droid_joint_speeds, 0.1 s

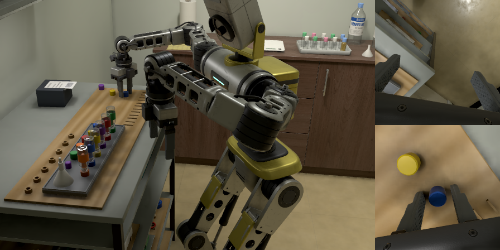R joints 88 108 -94 99 -90 84 50, 256 -578 895, 0 0 -100, -86 -51 0, 40. L joints 110 50 -87 116 111 -101 69, 362 179 1060, 0 0 -100, 0 100 0, 110. Torso joints 381. Base. Camera 687 1117 1607, -35 -82 -45, -92 38 1

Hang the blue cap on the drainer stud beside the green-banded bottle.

[0.00, 0.00, 0.00, -0.01, 0.00, 0.00, -0.01, 0.66, 0.00, 0.00, 0.00, 0.00, 0.00, 0.00, 0.00, 0.00, 0.000, 0.000, 0.000, 0.00]
